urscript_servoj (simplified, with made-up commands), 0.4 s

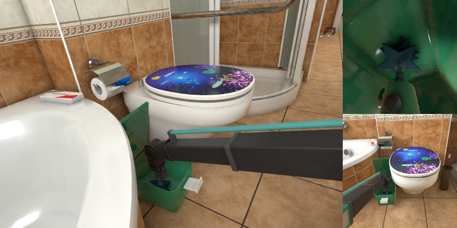R joints -85 69 234 229 0 -69 5, 122 874 41, 0 0 -100, 99 -16 0, 0. Torso joints 79. Camera -355 414 735, 70 53 -47, 56 -82 -9
servoj([-1.4885, 1.1960, 0.234, 0.229, 0.0001, -1.1966, 0.0828])
rq_move(255)
set_torso([0.079])

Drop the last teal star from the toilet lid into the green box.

servoj([-1.4883, 1.1820, 0.237, 0.231, 0.0000, -1.1829, 0.0826])
rq_move(0)
